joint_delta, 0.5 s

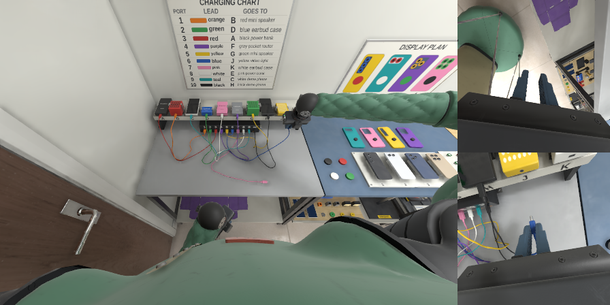R joints 83 73 -106 122 54 -63 70, 659 -417 956, 37 -6 -93, -17 -99 0, 9. L joints -22 10 -41 138 2 -104 80, 275 -31 813, 5 -23 -97, 63 -75 21, 21. Torso joints 802. Base. Head -9 54. Camera 126 -18 1551, 57 -9 -81, -16 -99 0

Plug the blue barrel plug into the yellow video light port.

R495459514420502531471491 L500500500501499500500500 T499 B500500500
